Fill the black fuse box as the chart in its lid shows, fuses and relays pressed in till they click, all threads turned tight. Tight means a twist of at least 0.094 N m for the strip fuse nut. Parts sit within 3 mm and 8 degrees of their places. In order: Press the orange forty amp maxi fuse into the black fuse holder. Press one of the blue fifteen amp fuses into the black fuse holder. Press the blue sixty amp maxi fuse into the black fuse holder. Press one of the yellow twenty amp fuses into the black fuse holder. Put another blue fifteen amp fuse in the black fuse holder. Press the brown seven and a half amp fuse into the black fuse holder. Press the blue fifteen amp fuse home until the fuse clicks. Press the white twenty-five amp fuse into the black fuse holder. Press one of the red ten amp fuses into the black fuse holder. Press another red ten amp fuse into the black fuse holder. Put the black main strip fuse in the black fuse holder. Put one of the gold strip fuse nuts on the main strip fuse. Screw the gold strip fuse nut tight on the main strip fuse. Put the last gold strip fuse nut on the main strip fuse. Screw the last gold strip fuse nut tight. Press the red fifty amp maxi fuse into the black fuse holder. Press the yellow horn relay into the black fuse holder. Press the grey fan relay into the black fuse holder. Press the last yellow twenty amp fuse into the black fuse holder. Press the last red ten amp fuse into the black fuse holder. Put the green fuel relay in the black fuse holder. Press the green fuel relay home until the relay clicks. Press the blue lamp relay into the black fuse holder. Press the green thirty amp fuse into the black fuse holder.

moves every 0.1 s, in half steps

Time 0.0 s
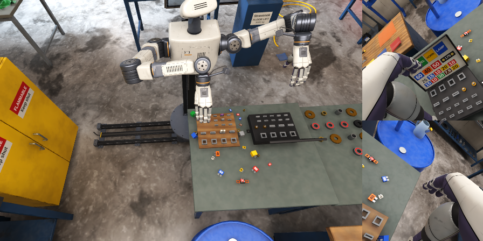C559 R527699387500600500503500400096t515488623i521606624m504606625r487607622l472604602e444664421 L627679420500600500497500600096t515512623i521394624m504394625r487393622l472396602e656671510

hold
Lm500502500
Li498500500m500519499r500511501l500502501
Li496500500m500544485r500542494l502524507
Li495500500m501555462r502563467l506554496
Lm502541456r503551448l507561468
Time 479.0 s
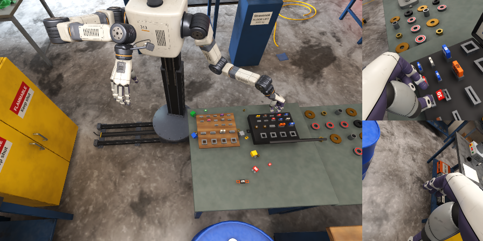C559 R448659388500600500477500403096t515488623i521606624m504606625r487607622l472604602e376623443 L640761419501593464400500497003t515466624i516440625m506456574r490460566l478461560e558733495

L502540470
L502536486
L499522494
hold
L499504502
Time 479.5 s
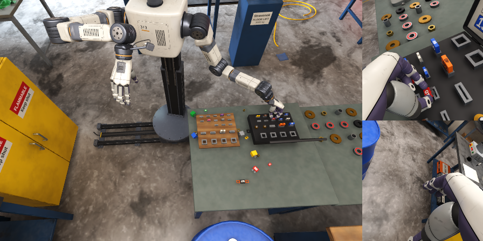C559 R447659388500600500477500403096t515488623i521606624m504606625r487607622l472604602e376623443 L640768415500593464400500500003t515467624i516440625m506456574r490460566l478461560e558733492

Lt501495499i501505499m500500499r500500499l501499499
Lt501494498i501506498m500500497r500500497l501499498
Ll501500497
Lt500494499m500500497r500500497l500500497
Lt500494499m500500497
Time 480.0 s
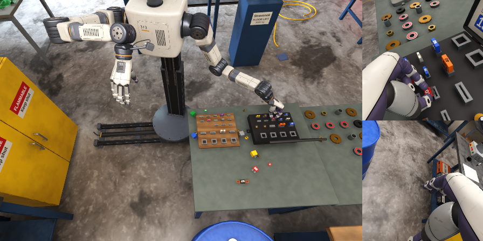C559 R447659388500600500477500403096t515488623i521606624m504606625r487607622l472604602e376623443 L640768415500593464400500500000t516464623i516443624m506456571r490460563l479461557e558733492

Lt500494499i500505499m500500497r500499498l500499498
L501502498t501495499i501505499m500500497r500499498l500499498
L501494498t501494498i501506498m500500497r500499497
L501484498t501493497i501507497m500500497l500499498e509496508
L501470498t501492497i501508497m500500497r499499498l500499498
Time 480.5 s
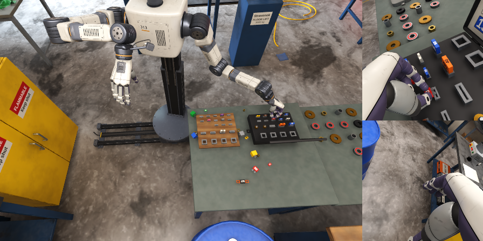C559 R448659388500600500477500403096t515488623i521606624m504606625r487607622l472604602e376623443 L640766415500593464400500500000t515462623i516444624m507456567r490459559l478459554e559733493

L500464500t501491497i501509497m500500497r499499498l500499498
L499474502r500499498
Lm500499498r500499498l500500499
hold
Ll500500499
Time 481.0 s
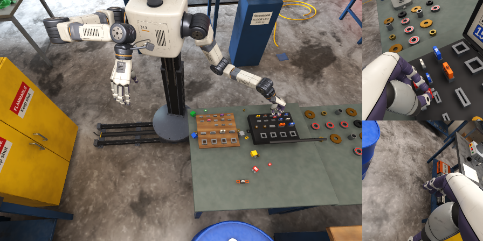C559 R448659388500600500477500403096t515488623i521606624m504606625r487607622l472604602e376623443 L640761415500593464400500500000t515462623i516444624m507455563r490457556l478459551e560732493

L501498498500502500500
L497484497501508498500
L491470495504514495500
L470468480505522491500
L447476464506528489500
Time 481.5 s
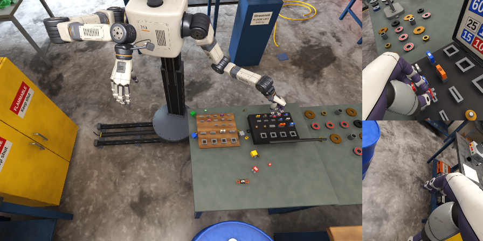C559 R448659388500600500477500403096t515488623i521606624m504606625r487607622l472604602e376623443 L636756412500594467401504512000t515462623i516444624m507455563r490457556l478458551e562731495

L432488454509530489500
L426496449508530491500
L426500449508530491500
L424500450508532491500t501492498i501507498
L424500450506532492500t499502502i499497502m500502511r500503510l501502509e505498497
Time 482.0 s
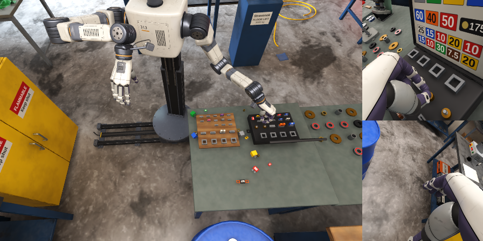C559 R448659388500600500477500403096t515488623i521606624m504606625r487607622l472604602e376623443 L616755399500597474409511540000t516458623i517447623m507455563r490457556l478459551e561732495

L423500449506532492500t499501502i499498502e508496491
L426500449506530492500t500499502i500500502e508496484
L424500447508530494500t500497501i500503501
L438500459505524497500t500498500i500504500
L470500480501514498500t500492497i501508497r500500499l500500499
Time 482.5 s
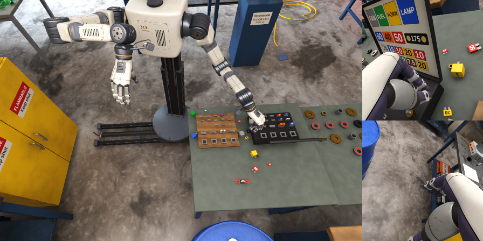C559 R448659388500600500477500403096t515488623i521606624m504606625r487607622l472604602e376623443 L598755386500598480423513562000t515459625i516447626m507457574r490460566l479461560e562731491

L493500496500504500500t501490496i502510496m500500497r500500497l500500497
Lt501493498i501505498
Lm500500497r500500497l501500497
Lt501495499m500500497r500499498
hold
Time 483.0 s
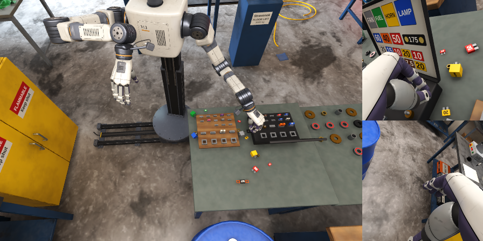C559 R448659388500600500477500403096t515488623i521606624m504606625r487607622l472604602e376623443 L598755386500598480423513563000t515458625i517447626m507457570r490460562l479460556e563731491

L503494503t500498498i500502499m500500499
L506484508t500506499i499495500m500500502r500500502l500500502
L511476512t500513499i499488500m500500505l500501502
L511476512t500514500i499488500r500500502l500501503
L506484508r500500502l500500502
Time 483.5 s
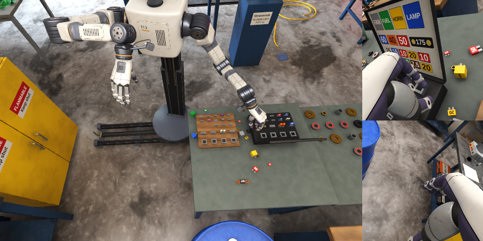C559 R448659388500600500477500403096t515488623i521606624m504606625r487607622l472604602e376623443 L600750389500598480423513563009t515470624i516436626m507457574r490460564l479461558e564730492

Lt500504500r500500502
L500498500
Lr500500501
hold
L501492511
L500482526
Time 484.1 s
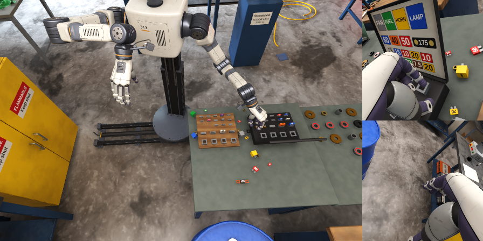C559 R448659388500600500477500403096t515488623i521606624m504606625r487607622l472604602e376623443 L600749390500598480423513563012t515472624i515434626m507457574r490460566l479461559e565730493

L499468548
L501454568
L499444580
L499444582
L499454567
